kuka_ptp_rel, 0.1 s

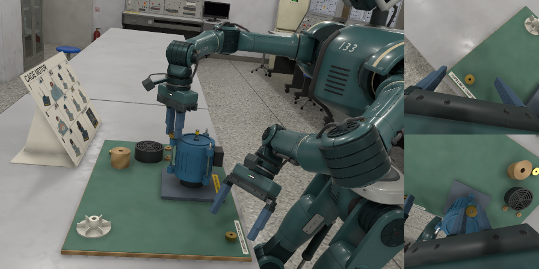R joints 90 14 -94 78 -89 86 26, 506 -25 173, 0 0 -100, 61 -79 0, 24. L joints 74 47 -111 131 -147 94 128, 372 224 63, 44 31 -84, 57 -82 0, 110. Torso joints 426. Base. Camera 571 962 540, -13 -93 -35, -99 10 11

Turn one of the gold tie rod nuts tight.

R: PTP_REL {A1 -0.06, A2 0.13, A3 0.09, A4 0.10, A5 0.01, A6 -0.10, A7 11.72}
R: GRIP(10.4)
